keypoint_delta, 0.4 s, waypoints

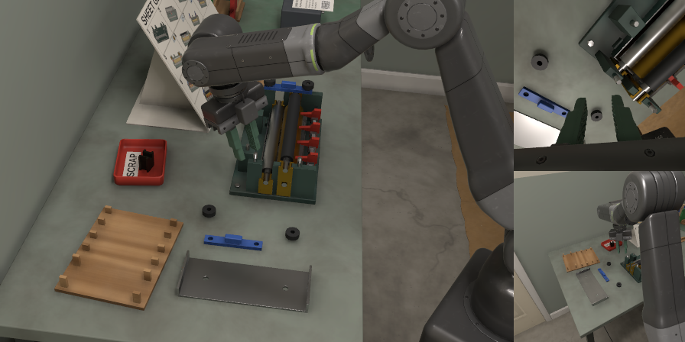R 19 763 1010, 26 96 -2, 73 -19 65, 27. Base. Camera 901, 3 63 78, 100 -5 0

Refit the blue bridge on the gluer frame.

R509528400472500489431516517 B500500500
